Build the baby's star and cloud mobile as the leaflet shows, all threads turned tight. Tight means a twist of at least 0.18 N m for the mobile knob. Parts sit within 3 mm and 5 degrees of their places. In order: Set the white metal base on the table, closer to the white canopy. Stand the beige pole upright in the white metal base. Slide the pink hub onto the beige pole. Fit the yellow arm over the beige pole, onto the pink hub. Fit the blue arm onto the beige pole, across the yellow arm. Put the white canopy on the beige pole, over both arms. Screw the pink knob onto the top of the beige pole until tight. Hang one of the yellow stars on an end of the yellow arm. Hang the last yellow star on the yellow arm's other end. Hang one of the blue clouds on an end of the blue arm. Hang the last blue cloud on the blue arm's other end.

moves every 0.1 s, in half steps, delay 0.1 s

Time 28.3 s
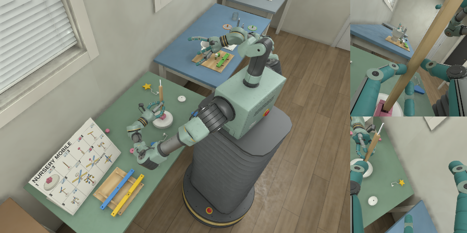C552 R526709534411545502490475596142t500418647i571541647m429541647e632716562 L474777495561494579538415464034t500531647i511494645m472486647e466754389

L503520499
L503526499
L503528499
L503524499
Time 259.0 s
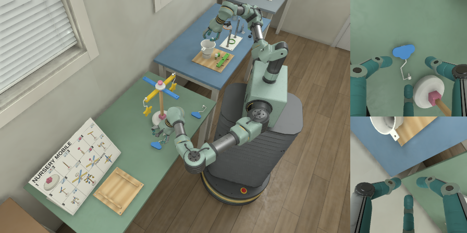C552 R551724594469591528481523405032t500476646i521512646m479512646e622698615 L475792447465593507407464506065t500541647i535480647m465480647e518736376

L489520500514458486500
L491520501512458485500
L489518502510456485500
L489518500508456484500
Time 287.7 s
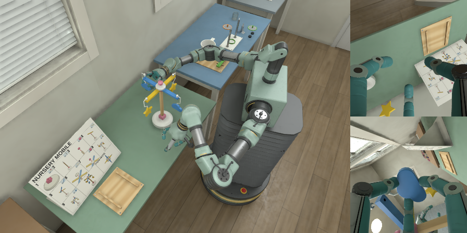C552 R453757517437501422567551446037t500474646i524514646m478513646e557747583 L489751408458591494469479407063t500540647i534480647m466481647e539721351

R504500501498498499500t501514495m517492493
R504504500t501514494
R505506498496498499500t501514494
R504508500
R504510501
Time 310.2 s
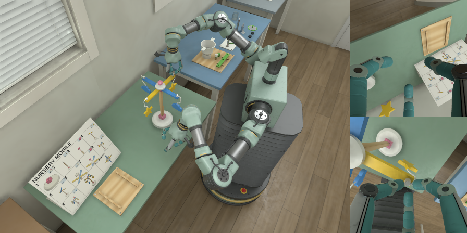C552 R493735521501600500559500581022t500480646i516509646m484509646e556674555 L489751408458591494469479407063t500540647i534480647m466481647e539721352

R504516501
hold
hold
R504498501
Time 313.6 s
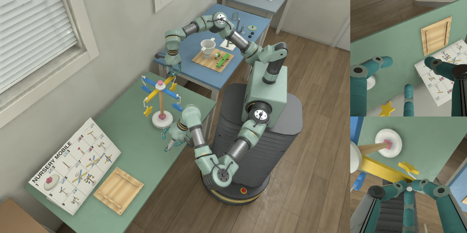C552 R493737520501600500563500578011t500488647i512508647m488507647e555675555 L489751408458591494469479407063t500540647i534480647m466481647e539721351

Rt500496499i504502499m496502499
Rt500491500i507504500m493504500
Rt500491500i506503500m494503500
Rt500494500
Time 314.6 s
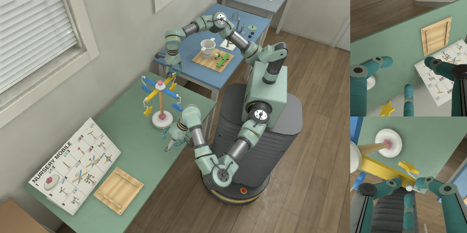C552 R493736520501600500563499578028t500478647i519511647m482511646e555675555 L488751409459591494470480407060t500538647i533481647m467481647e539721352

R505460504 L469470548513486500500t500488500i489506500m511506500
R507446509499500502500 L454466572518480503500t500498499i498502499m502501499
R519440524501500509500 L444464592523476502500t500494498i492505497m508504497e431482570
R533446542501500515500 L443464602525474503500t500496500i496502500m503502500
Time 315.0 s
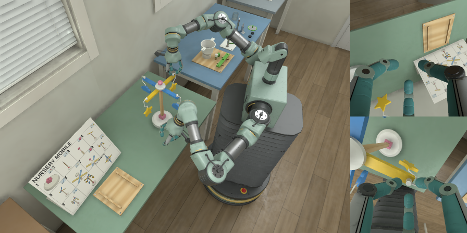C552 R494730521500600500563500578028t500478647i519511647m482511646e558671554 L482747417459591497478487403041t500528646i524486647m475486646e529719360

R547470562503500527500 L447464606525474503500t500497501e434476584
R556498572502500535500 L451462610523474500500t500501501i500500501m499500501e437478588
R561528576504500540500 L452460610524472498500t500493497i491506496m509505496e442474592
R561550576506500541500 L453458608523472496500t500498500i499500500m502501500e447470596
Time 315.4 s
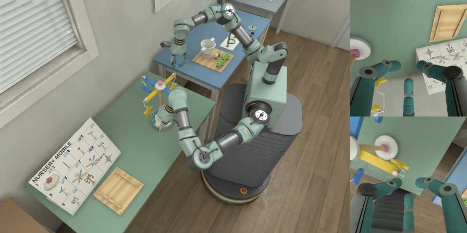C552 R501726531484599502562509578028t500478647i519511647m482511646e572667572 L472741436459591504494502400033t500525647i520488647m479488646e518715375

R560566574506500534500 L455458605519472490500t500495499i494504498m506503498e453464602
R558578573507500528500 L457460599514472484500t500502502i504498502m497498502
R556590568506500517500 L462464590509472476500t500502501e465452617
R550598561507500509500 L468468580504474472500e476442615
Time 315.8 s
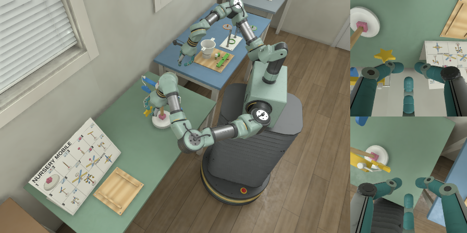C552 R510738545464593506559518578028t500478647i519511647m482511646e585673589 L464735454464593507512512401025t500521646i517490646m482490645e511708394

R540606547 L474470569500478466500e483444620
R530612533504500501500 L476476557498480465500i501499500e488448624
R516616508 L479480550496480464500
R502618488e445556499 L481486544495482466500
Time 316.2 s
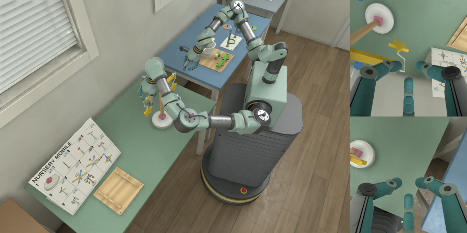C552 R516757553461592508559518579028t500478647i519511647m482511646e585682596 L460730466484599503527508404030t500523647i520489647m480489646e508698414

R496618477e435558491 L487490536495484474500
R496612477501500503500 L493494525498488482500
R502588488500500504500 L498496512
R508562496
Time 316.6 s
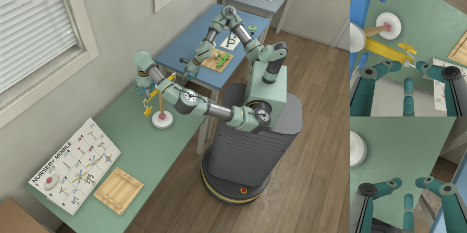C552 R515777550461592509559518579028t500478647i519511647m482511646e575692595 L457729472499600500537500407030t500523647i520488647m480489646e510693430

R508532501499500504500e493538512
Re498526510
hold
R502498501
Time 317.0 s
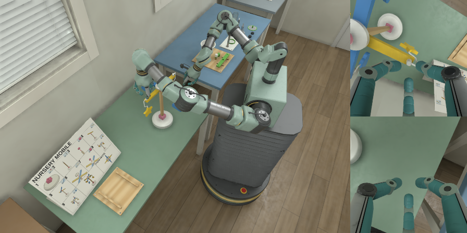C552 R516784550459591508558519579028t500478647i519511647m482511646e575697597 L457729472500600501537501407030t500523647i520488647m480489646e510693430

hold
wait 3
R501496496 L506498496
hold
L504498495
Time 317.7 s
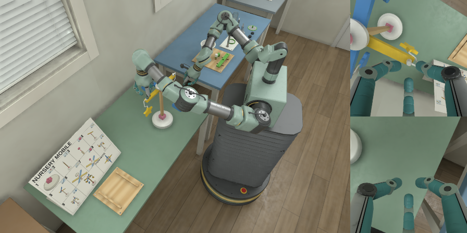C552 R516784550459591508558519579028t500478647i519511647m482511646e575697597 L457729472500600501537501407030t500523647i520488647m480489646e510693430

hold
hold
hold
L504504500t500498499i498501499m502501499
L504510500498500499500t500492497i491505496m509505496
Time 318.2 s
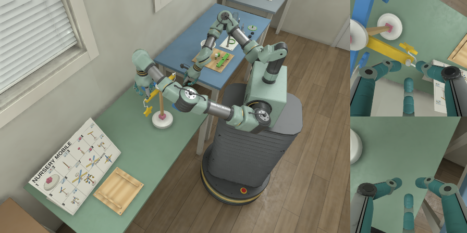C552 R516784550459591508558519579028t500478647i519511647m482511646e574697597 L457729472500600501537501407030t500523647i520488647m480489646e510694430

L504518501t500497499i497502499m503502499
L504524501t500493497i491505496m509505496
L504528501t500502502i502499503m497498503
L504528500t500498500i496502499m503502499
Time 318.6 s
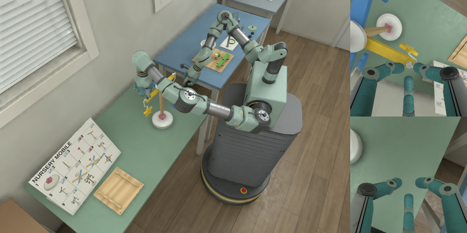C552 R516784550459591508558519579028t500478647i519511647m482511646e574697597 L458733473500600500537500407015t500516644i513493644m487493644e509696429

R503498499 L503522499t500504502i504498502m496497502
L503516499i503498501m497498501
L503508499m496498502
hold
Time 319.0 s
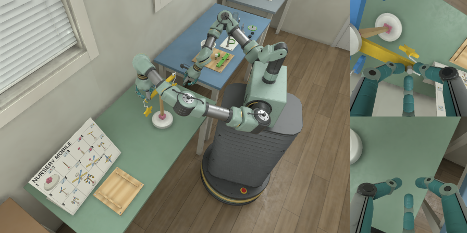C552 R516784550459591508558519579028t500478647i519511647m482511646e574697597 L457737473500600500537500407021t500519646i516491646m484491646e508699428

hold
hold
Lt500496500i497502500m504502500
hold
Lt500496500i496502500m504502500
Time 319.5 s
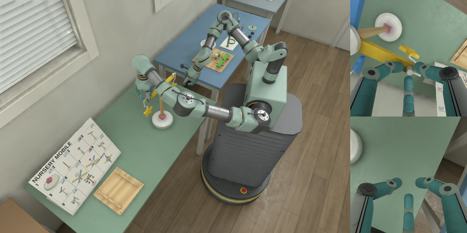C552 R516784550459591508558519579028t500478647i519511647m482511646e575697597 L457737473500600500537500407019t500517646i515491646m485491647e508699428

Lt500496500i496502500m504502500
Lt500496500i496502500m504502500
Lt500496500i496502500m504503500
Lt500499500i499501500m501501499
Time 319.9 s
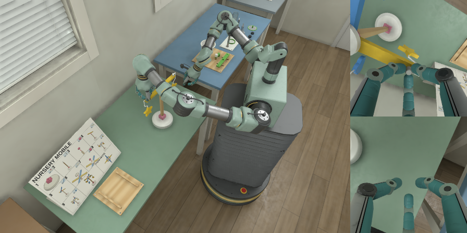C552 R516784550459591508558519579028t500478647i519511647m482511646e575697597 L457737473500600500537500407010t500513647i511493647m489493647e508699428

Lt500497498i496503497m505503497
Lt500495497i494504496m507504495
Lm507504496
Lt500495498i494503497m507504497
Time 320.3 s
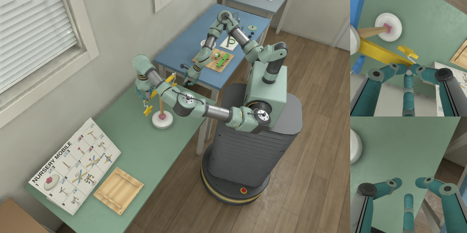C552 R516784550459591508558519579028t500478647i519511647m482511646e575697597 L457737473500600500537500407008t500512646i510494646m490494646e508699428

Lt500496499i495502498m505503498
hold
Lt500496498
hold
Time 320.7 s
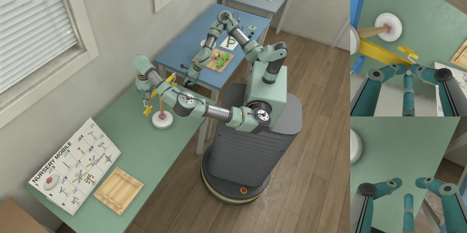C552 R516784550459591508558519579028t500478647i519511647m482511646e575697597 L457737473500600500537500407008t500512646i510494646m490494646e508699428

hold
Lt500498499i497502499m503502499
Lt500500501i500501500m500501500
Lt500502500i501499500m499499500
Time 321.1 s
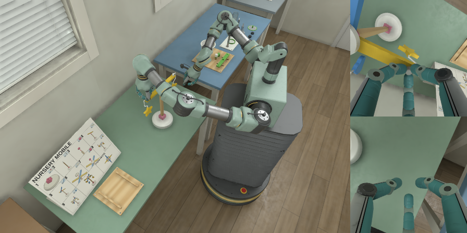C552 R516784550459591508558519579028t500478647i519511647m482511646e575697597 L457737473500600500537500407009t500513646i511494646m489494647e508699428

Lt500503500i502498500m498498500
Lt500504500i503498500m497498500
Lt500507500i507496500m493496500
Lt500506500
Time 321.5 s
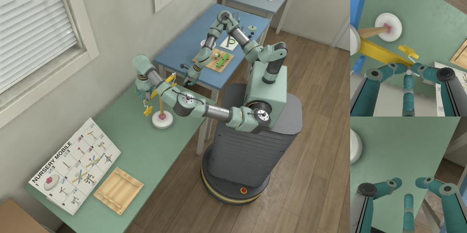C552 R516784550459591508558519579028t500478647i519511647m482511646e575697597 L457737473500600500537500407018t500518647i514492646m486492647e508699428

hold
hold
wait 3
Rt500492500i507504500m492504500 L505490498t500509500i508496500m492496500
Rt500483500i514508500m485508500 L505480498t500517500i515492500m485492500
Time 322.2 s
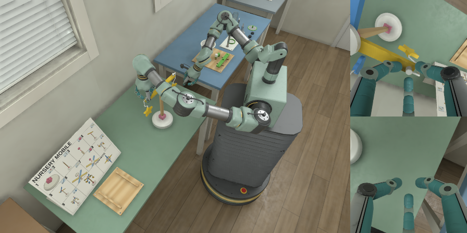C552 R516784550459591508558519579028t500478647i519511647m481511646e575697597 L457737473500600500537500407028t500522646i519489646m481489647e508699428

Rt500484500i514508500m485508500 L507462494t500517500i515492500m485492500
Rm490506500 L509450486t500510500m490494500
L518444468
L528446447
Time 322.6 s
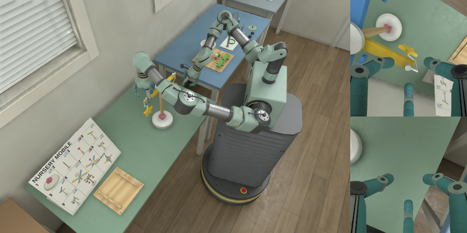C552 R516784550459591508558519579061t500461647i533519647m466519646e575697597 L458731472500600500537500407062t500539647i534481646m466481647e510694427

L538458422
L544472405e514482394
L546484393
L548492388
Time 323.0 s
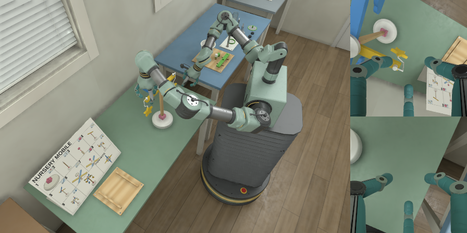C552 R516784550459591508558519579063t500461647i534520647m466520646e575697597 L464724459500600500537500407064t500540647i535480646m466480647e512690409

L548494388
L546496393
L537496413
L528498438
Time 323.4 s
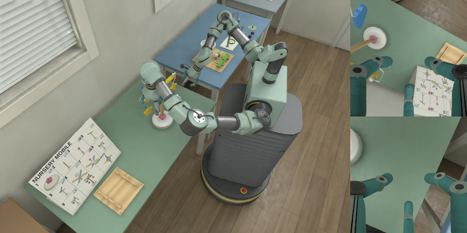C552 R516784550459591508558519579063t500461647i534520647m466520646e574697597 L473723438500600500537500407064t500540647i535480646m466480647e518691390

L517496466
hold
hold
hold
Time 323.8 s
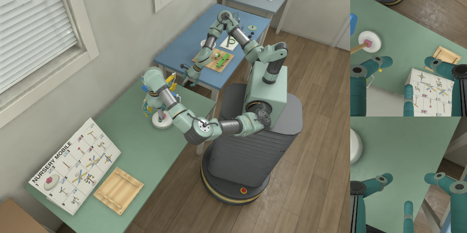C552 R516784550459591508558519579063t500461647i534520647m466520646e574697597 L474723433500600500537500407064t500540647i535480646m466480647e519691386

hold
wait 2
L501496503
hold
hold
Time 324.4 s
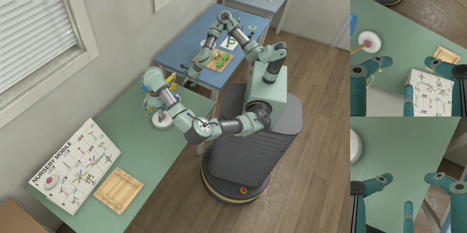C552 R516784550459591508558519579063t500461647i534520647m466520646e574697597 L474723434500600500537500407064t500540647i535480646m466480647e519691386

hold
hold
hold
hold
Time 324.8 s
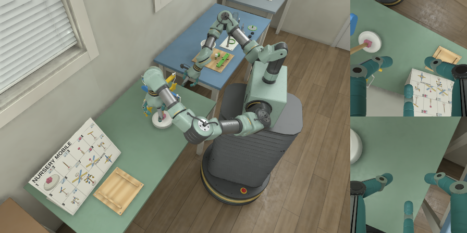C552 R516784550459591508558519579063t500461647i534520647m466520646e574697597 L474723434500600500537500407064t500540647i535480646m466480647e519691386

hold
hold
hold
hold
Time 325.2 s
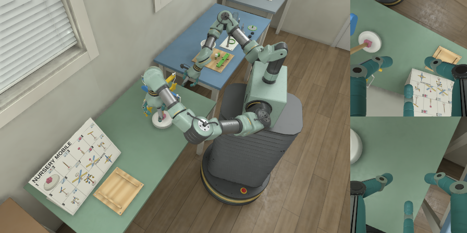C552 R516784550459591508558519579063t500461647i534520647m466520646e574697597 L474723434500600500537500407064t500540647i535480646m466480647e519691386

done
